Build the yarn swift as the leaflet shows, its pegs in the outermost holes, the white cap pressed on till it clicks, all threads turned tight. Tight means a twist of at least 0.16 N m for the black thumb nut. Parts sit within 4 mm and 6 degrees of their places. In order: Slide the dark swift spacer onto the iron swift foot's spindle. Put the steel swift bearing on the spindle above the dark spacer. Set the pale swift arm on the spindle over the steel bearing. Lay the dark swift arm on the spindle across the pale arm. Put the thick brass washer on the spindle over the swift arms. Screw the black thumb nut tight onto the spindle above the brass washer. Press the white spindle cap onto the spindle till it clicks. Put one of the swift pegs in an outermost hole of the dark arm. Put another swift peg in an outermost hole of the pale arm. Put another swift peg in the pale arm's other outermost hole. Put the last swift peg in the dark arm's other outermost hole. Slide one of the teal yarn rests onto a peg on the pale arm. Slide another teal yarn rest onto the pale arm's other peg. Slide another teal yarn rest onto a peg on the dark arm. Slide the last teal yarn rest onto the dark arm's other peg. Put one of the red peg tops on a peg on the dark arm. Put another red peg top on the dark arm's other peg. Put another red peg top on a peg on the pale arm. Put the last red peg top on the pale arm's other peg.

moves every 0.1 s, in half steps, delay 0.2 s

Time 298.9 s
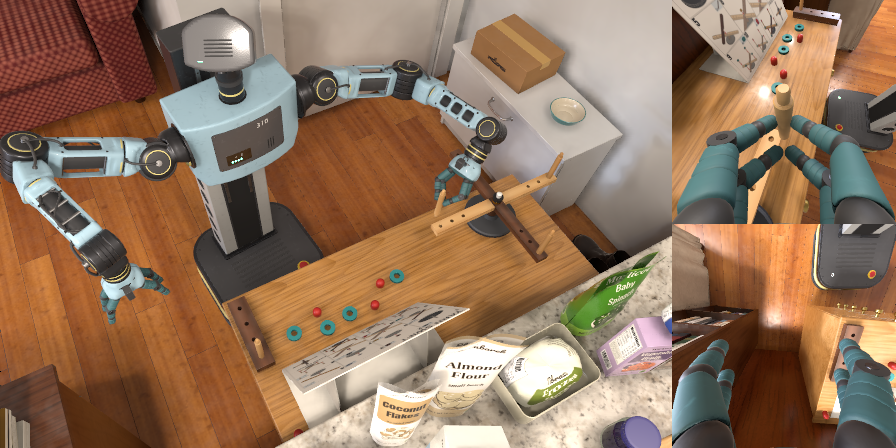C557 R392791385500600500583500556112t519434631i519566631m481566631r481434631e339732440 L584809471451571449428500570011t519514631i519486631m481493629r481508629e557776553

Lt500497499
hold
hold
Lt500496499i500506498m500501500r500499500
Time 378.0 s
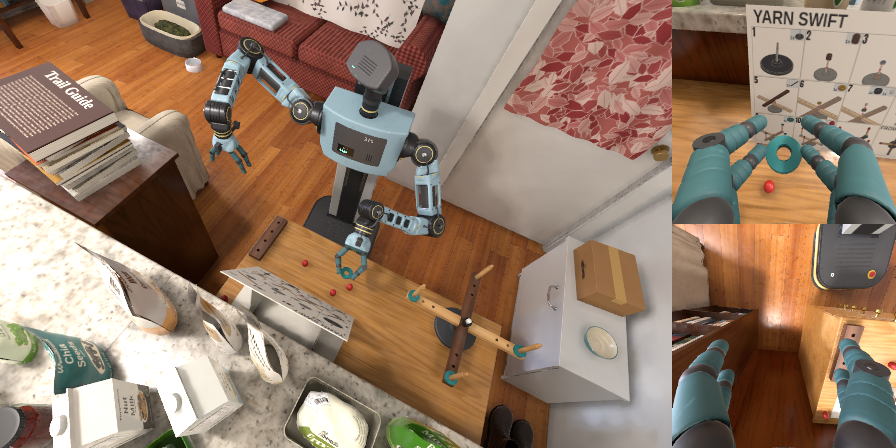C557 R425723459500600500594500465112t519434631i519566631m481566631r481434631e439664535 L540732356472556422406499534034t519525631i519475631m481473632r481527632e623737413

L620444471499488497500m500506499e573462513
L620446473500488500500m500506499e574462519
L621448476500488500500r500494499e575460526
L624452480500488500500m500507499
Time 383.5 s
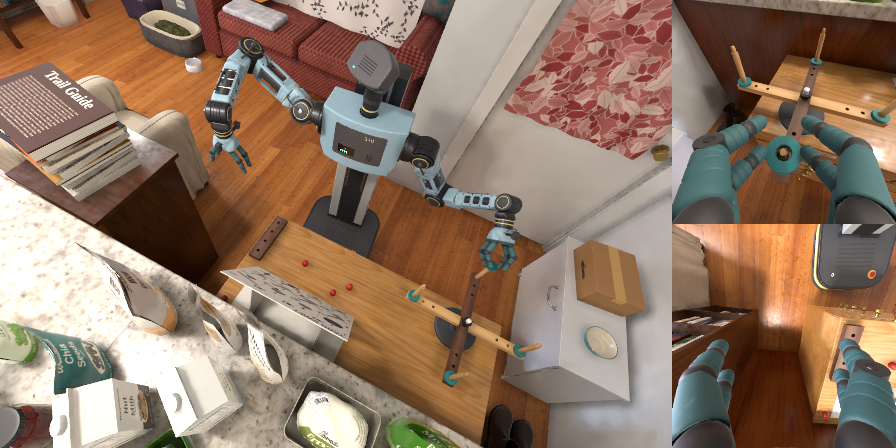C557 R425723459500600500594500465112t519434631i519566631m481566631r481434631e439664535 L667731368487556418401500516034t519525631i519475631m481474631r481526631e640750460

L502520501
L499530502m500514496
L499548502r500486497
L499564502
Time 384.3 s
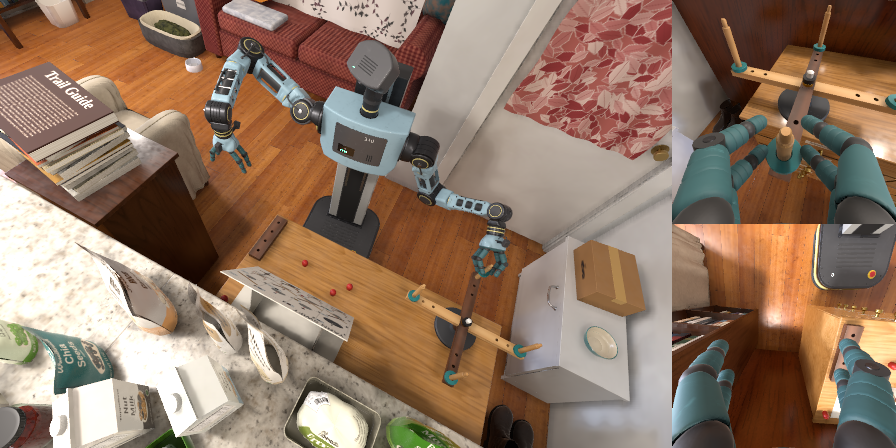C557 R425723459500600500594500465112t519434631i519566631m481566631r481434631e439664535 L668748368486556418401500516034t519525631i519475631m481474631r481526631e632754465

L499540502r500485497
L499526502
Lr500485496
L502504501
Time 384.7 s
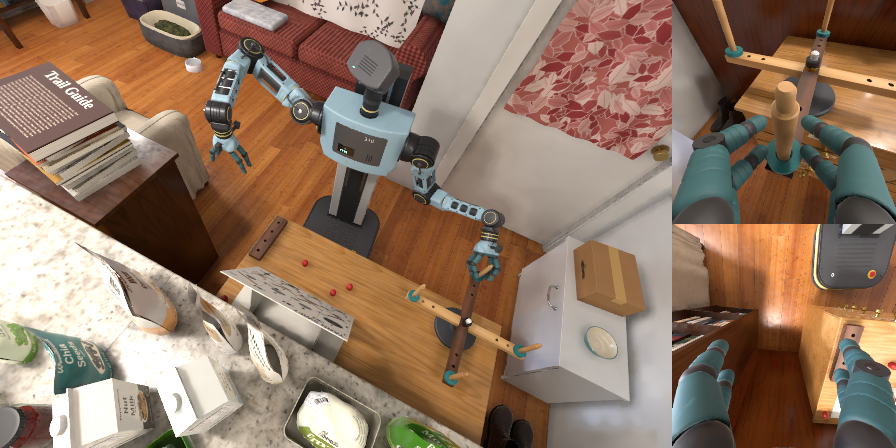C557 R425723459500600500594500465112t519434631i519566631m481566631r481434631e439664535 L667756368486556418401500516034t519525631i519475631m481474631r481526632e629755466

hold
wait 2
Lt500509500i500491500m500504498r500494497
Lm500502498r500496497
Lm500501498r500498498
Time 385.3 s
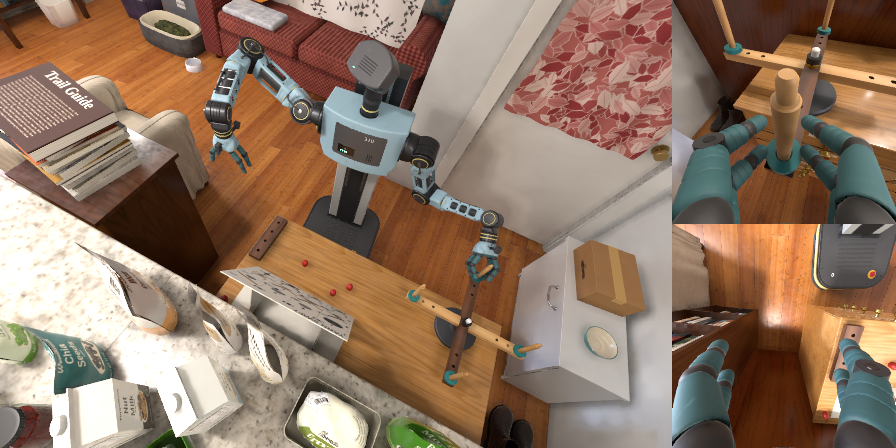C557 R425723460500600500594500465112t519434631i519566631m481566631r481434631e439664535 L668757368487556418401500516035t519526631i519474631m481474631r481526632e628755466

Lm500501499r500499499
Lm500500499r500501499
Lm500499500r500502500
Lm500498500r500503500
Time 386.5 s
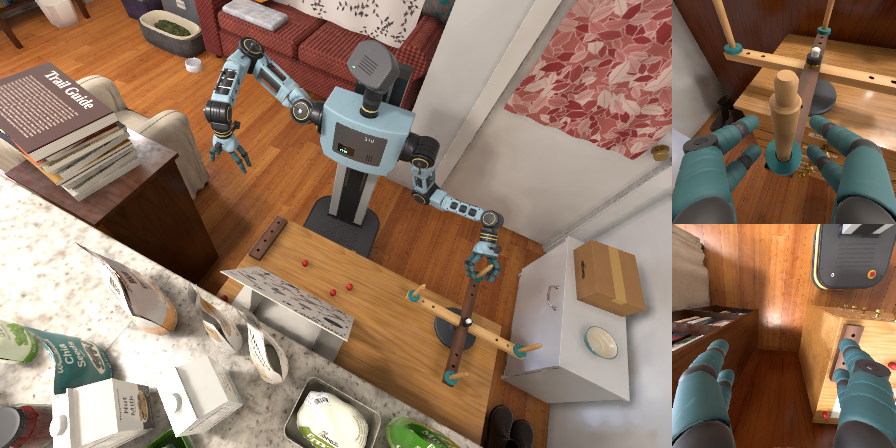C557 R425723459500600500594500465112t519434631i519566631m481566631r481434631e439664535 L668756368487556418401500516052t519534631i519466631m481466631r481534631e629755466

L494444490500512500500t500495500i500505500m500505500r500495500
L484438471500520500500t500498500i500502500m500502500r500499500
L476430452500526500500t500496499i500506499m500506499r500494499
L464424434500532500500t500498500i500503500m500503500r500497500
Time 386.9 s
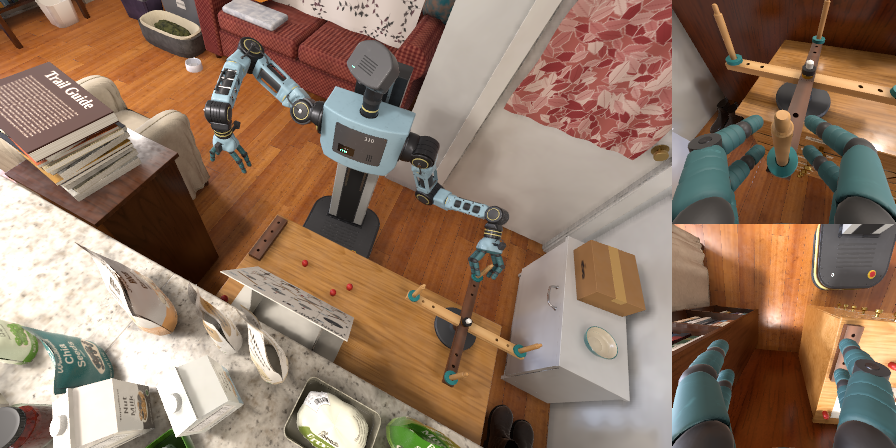C557 R425723460500600500594500465112t519434631i519566631m481566631r481434631e439664535 L667747368483556419402500521039t519527631i519472631m481472631r481528631e635753463

L455420425499534502500t500495499i500506499m500506499r500494499
L448420421499536502500t499500500i500500501m500500501r500501500
L443422418498538499500t500501500i500499500m500499500r500501500
L438424417498538499500r500502501
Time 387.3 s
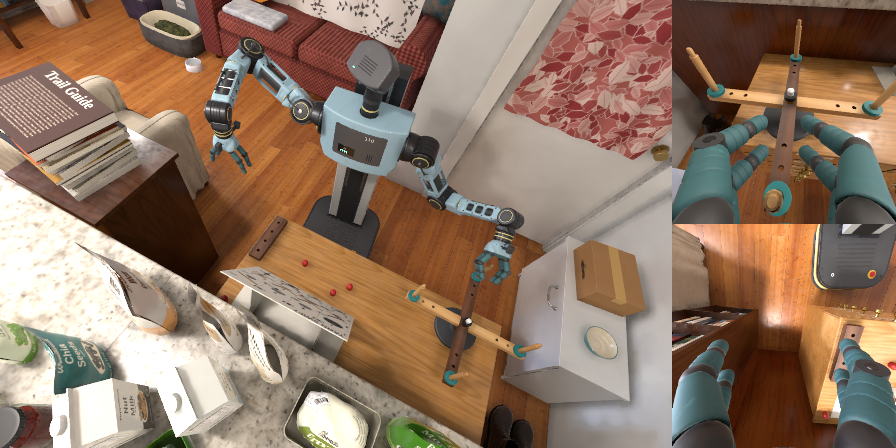C557 R425723459500600500594500465112t519434631i519566631m481566631r481434631e439664535 L659734356467557424408499540030t519523631i519477631m481477631r481524630e645745449

L432428416497538501500i500499500m500499500
L426432420497538501500
L422436422497538501500
L415440427497538501500
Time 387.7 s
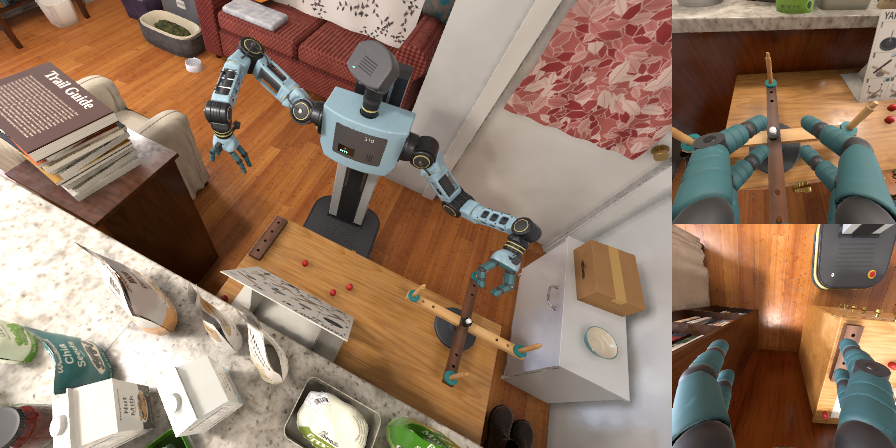C557 R425723459500600500594500465112t519434631i519566631m481566631r481434631e439664535 L647720341450557435420499561034t519525631i519475631m481475631r481526631e652731433

L409446433497536501500
L400456442497536501500
L393466449497536501500
L383478464497538501500
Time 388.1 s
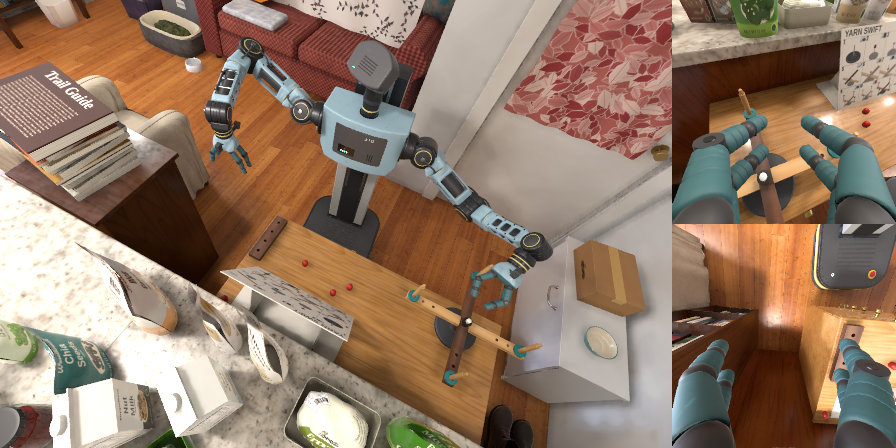C557 R425723459500600500594500465112t519434631i519566631m481566631r481434631e439664535 L631710328436557449437499578034t519525631i519475631m481475631r481526631e652717419

L377492479497538501500
L375508499497538501500
L378524517499538502500
L385538534499538502500
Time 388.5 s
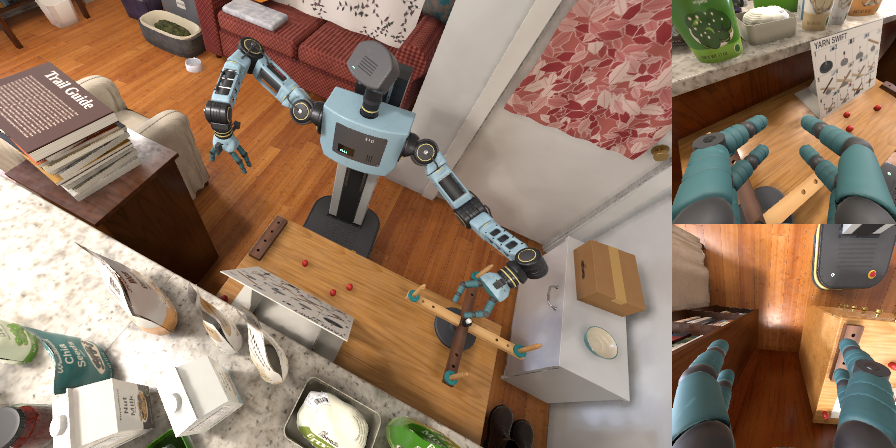C557 R425723459500600500594500465112t519434631i519566631m481566631r481434631e439664535 L610708323426557465457499590034t519525631i519475631m481475631r481526631e642713408

L394550546499536502500
L402558557499524502500
L411566565499512502500
L417570570
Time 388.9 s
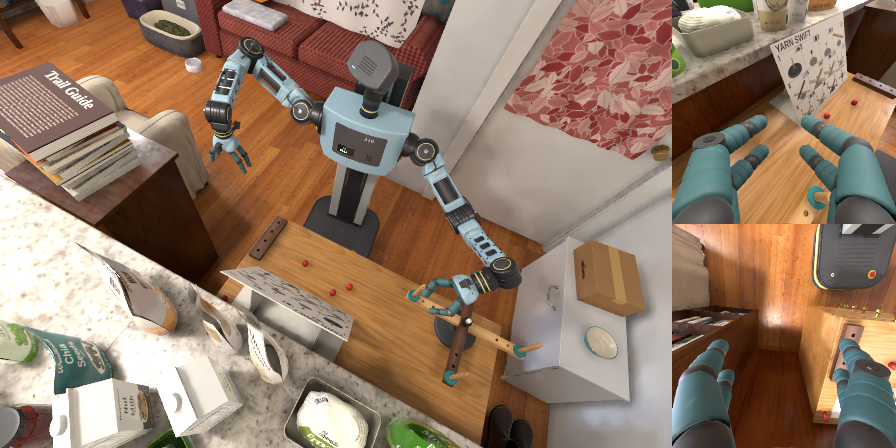C557 R425723459500600500594500465112t519434631i519566631m481566631r481434631e439664535 L589715329420557482478500598034t519525631i519475631m481475631r481526631e637720408

L422574573
L425578573
L429580573
L430582571e503548557
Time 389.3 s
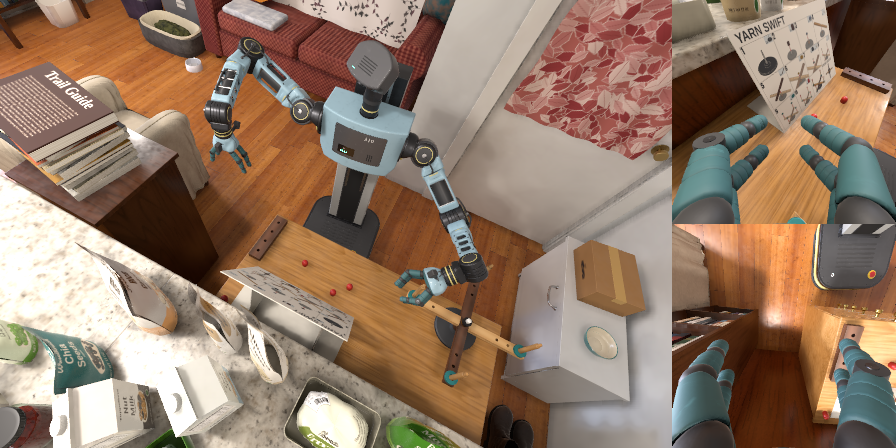C557 R425723459500600500594500465112t519434631i519566631m481566631r481434631e439664535 L574728342419557484480501598034t519525631i519475631m481475631r481526631e639732418

L432586568
L433590563
L435590555
L439584544
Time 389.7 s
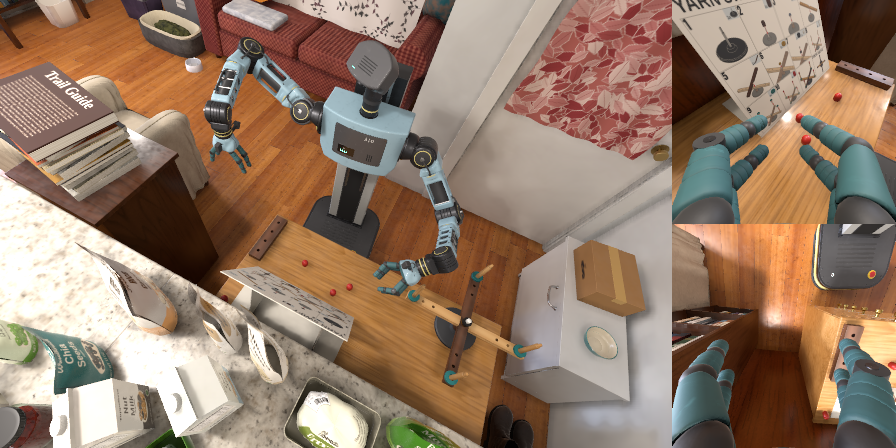C557 R425723459500600500594500465112t519434631i519566631m481566631r481434631e439664535 L562743354419556484481500598034t519525631i519475631m481475631r481526631e639741428

L444578531
L454564518
L464548507
L480528503
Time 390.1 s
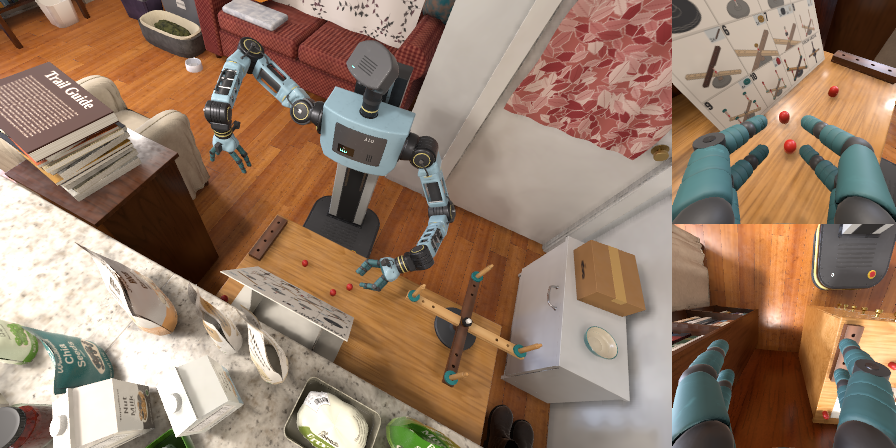C557 R425723459500600500594500465112t519434631i519566631m481566631r481434631e439664535 L551759362419556484481500598034t519525631i519475631m481475631r481526631e635747433

hold
hold
hold
hold
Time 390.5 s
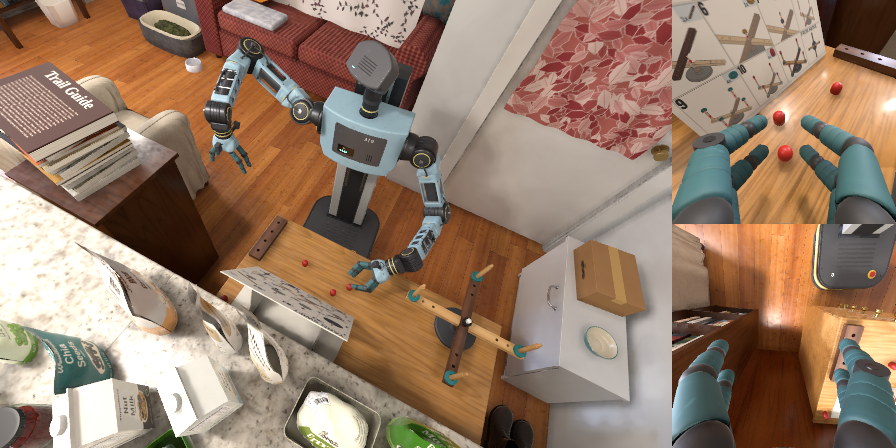C557 R425723459500600500594500465112t519434631i519566631m481566631r481434631e439664535 L547764362419556484481500598034t519525631i519475631m481475631r481526631e633748434

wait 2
L495512502
L488526500
L487536499
L487536499
L491534500
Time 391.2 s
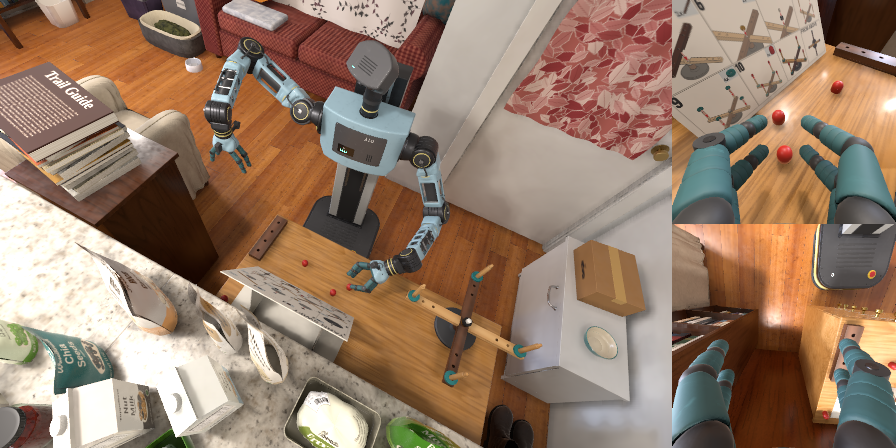C557 R425723459500600500594500465112t519434631i519566631m481566631r481434631e439664535 L546767362419556484481500598034t519525631i519475631m481475631r481526631e631749434

L495530502
L499528502
L499524502
hold
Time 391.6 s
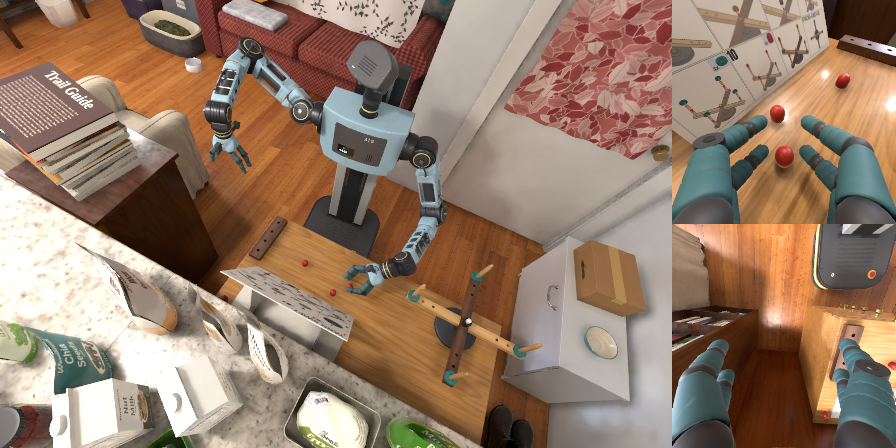C557 R425723459500600500594500465112t519434631i519566631m481566631r481434631e439664535 L544773362419556484481500598034t519525631i519475631m481475631r481526631e630750435

L502506501
hold
hold
hold
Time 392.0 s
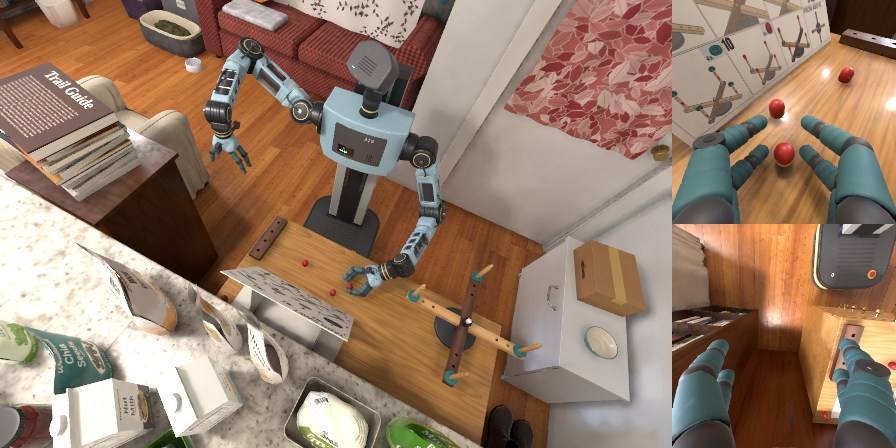C557 R425723459500600500594500465112t519434631i519566631m481566631r481434631e439664535 L544776362419556484481500598034t519525631i519475631m481475631r481526631e629750435

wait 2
Lt500496500i500505500m500505500r500495500
hold
Lt500496500i500505500m500505500r500495500
Lt500496500i500505500m500505500r500495500
Lt500499500i500502500m500502500r500498500
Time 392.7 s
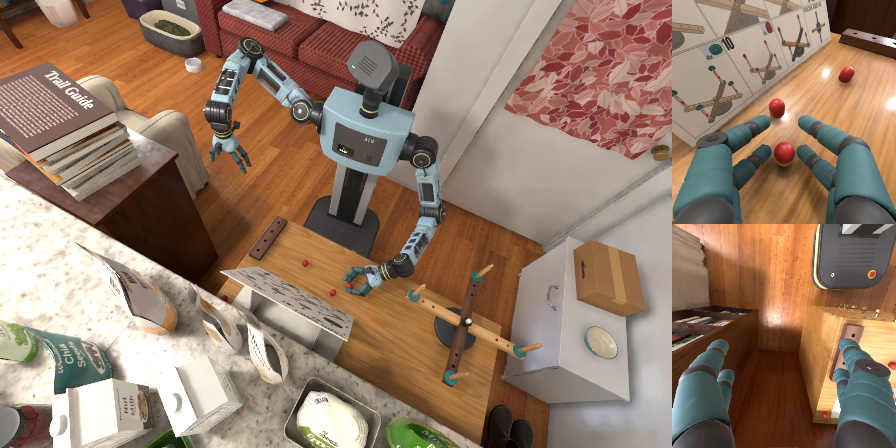C557 R425723459500600500594500465112t519434631i519566631m481566631r481434631e439664535 L544776362419556484481500598026t519521631i519479631m481479631r481521631e629750435

Lt500495499i500507498m500507498r500492498
Lt500492497i500513495m500513495r500486495
Lt500490496i500516493m500517493r500482493
Li500512495
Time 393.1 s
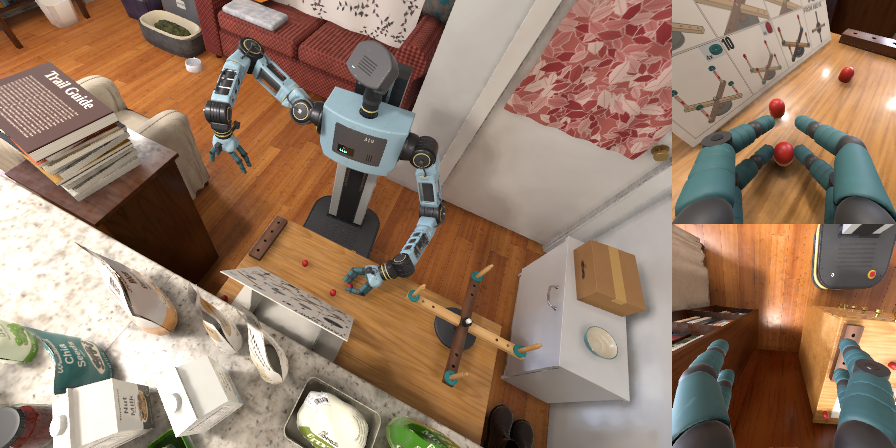C557 R425723459500600500594500465112t519434631i519566631m481566631r481434631e439664535 L544776362419556484481500598012t519515630i519487629m481482631r481518631e629750435

Lt500497499i500505498m500515494r500485494
Lt500507504i500487506m500501501r500500501
hold
L502490501
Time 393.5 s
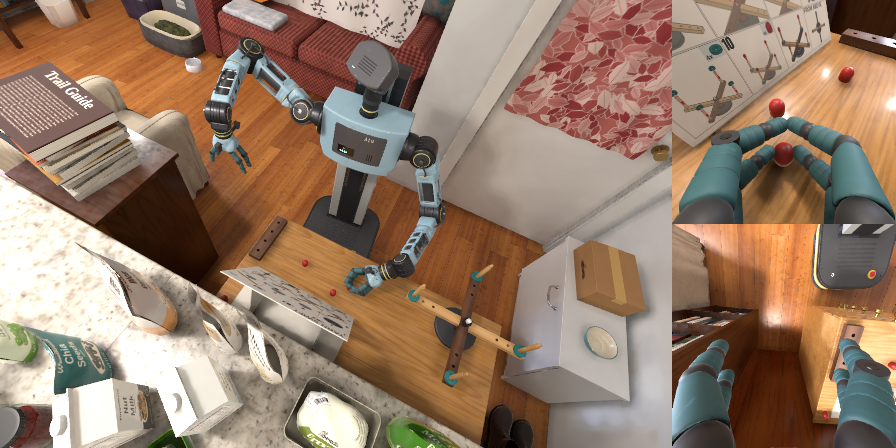C557 R425723459500600500594500465112t519434631i519566631m481566631r481434631e439664535 L544776362419556484481500598001t519511628i519494627m481482631r481518631e629750435

L502476501r500498500
L502460501
L506446501m500503499r500497499
L520430502r500496499
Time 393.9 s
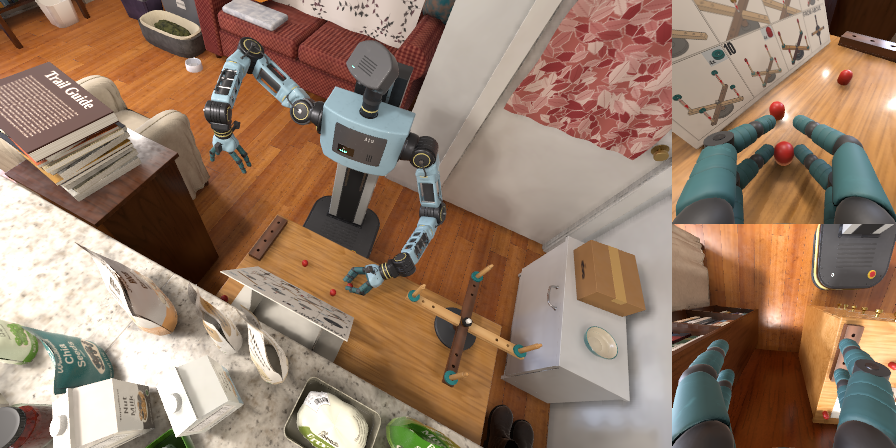C557 R425723459500600500594500465112t519434631i519566631m481566631r481434631e439664535 L544772362419556484481500598017t519517631i519483631m481481632r481519632e630750435

L538416501m500504499
L556406499
L573402497m500504499r500496499
L583402491
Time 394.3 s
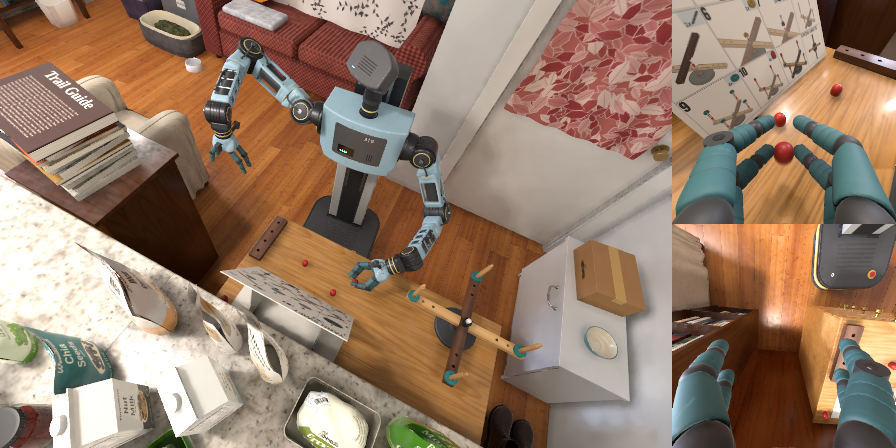C557 R425723459500600500594500465112t519434631i519566631m481566631r481434631e439664535 L550758362419556484481500598018t519517631i519483631m481482632r481519632e635746433

L590406486m500505499
L592408478501494503500r500495498
L594410472501480503500m500505498
L593412465500468500500
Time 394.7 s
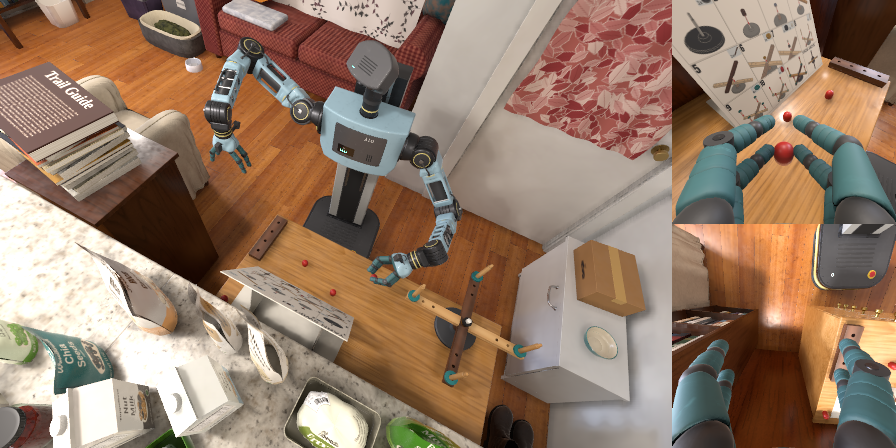C557 R425723459500600500594500465112t519434631i519566631m481566631r481434631e439664535 L565741359419556483480500598018t519517631i519483631m481482632r481518632e643739431

L591414459500460500500r500495498
L589418451500456500500m500506498r500494498
L587420443499456502500
L584424435499456502500
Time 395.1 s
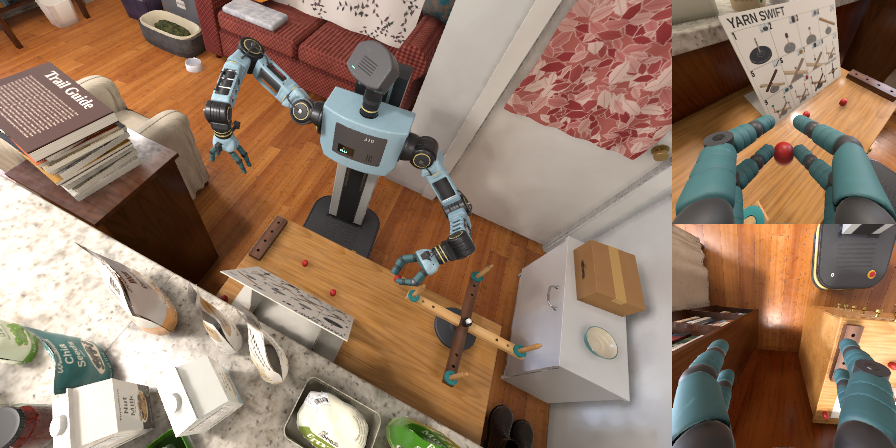C557 R425723459500600500594500465112t519434631i519566631m481566631r481434631e439664535 L581725351425556466458500591018t519517631i519483631m481482631r481518631e649734430

L579426428500456500500
L576432421500454500500r500494498
L574436413498454499500m500507498
L569444406497454501500r500493498
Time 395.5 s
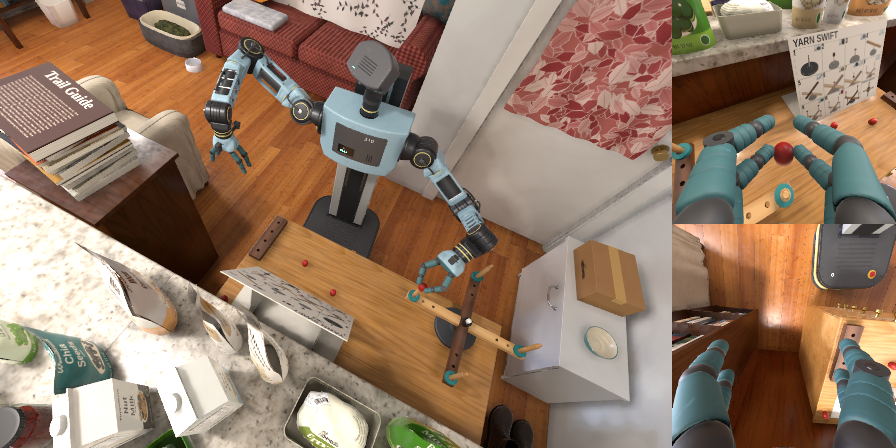C557 R425723459500600500594500465112t519434631i519566631m481566631r481434631e439664535 L596712337436556447436499577018t519517631i519483631m481482631r481518631e652725425

L566452399497454501500
L561464392498454499500
L556474387498454499500m500508498
L551486384498454499500
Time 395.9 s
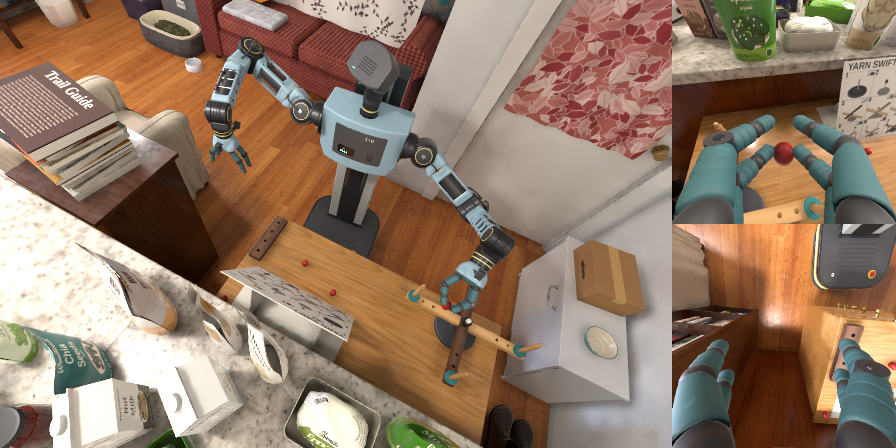C557 R425723459500600500594500465112t519434631i519566631m481566631r481434631e439664535 L607703319453556432417499556018t519517631i519483631m481482631r481518631e651716417

L548500382498452499500
L543518382497452498500
L538536384497454498500m500508497r500492498
L531550396497456498500
